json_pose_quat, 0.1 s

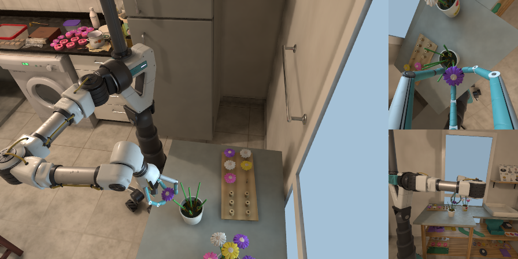R 459 -268 224, 18 28 -94, -75 -59 -32, 50, tips 0 -31 199, 29 16 199, -26 16 199. Base. Camera 907 -568 1127, -47 50 -73, 76 65 -5
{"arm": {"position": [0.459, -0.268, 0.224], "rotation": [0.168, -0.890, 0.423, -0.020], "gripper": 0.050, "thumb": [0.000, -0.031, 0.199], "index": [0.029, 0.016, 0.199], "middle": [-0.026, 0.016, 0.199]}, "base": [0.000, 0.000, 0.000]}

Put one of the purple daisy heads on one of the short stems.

{"arm": {"position": [0.465, -0.269, 0.221], "rotation": [0.168, -0.890, 0.423, -0.021], "gripper": 0.035, "thumb": [0.000, -0.020, 0.197], "index": [0.012, 0.007, 0.195], "middle": [-0.010, 0.007, 0.195]}}
